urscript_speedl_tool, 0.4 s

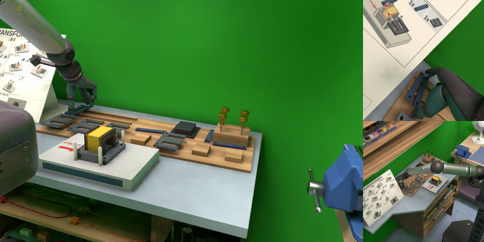R -325 331 961, 0 100 0, 18 0 98, 96, tips 15 -4 124, 22 117 119, 4 113 124, -10 40 66, -21 39 59. Base. Camera 361, 2 34 94, 100 -6 0

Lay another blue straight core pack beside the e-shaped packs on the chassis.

speedl(in_tool([0.004, 0.002, 0.002, 0.00, 0.00, -0.02]), a=5)
rq_move(0)
set_thumb([0.000, 0.000, 0.000])
set_index([0.000, 0.000, 0.000])
set_middle([0.000, 0.000, 0.000])
set_ring([0.000, 0.000, 0.000])
set_little([0.000, 0.000, 0.000])
set_base([0.000, 0.000, 0.000])
